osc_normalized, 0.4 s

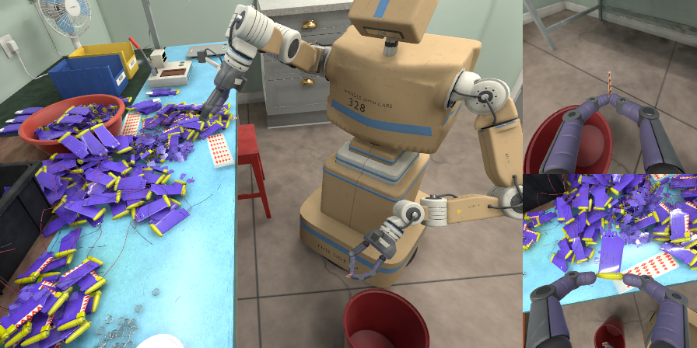R 645 -211 903, 45 -34 -82, -83 -49 -26, 35, tips 0 -27 130, 0 25 130. L 531 185 466, 78 -22 -58, -22 -97 7, 0, tips 0 5 145, 0 -6 146. Camera 1042 355 1268, -55 -55 -64, -66 75 -7

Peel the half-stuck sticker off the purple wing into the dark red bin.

[0.036, -0.048, -0.257, -0.292, 0.193, 0.213, 0.68, 0.000, 0.000, 0.000, 0.000, 0.000, 0.000, -0.102, 0.274, -0.398, 0.050, 0.115, 0.049, 1.00, 0.000, 0.000, 0.000, 0.000, 0.000, 0.000]
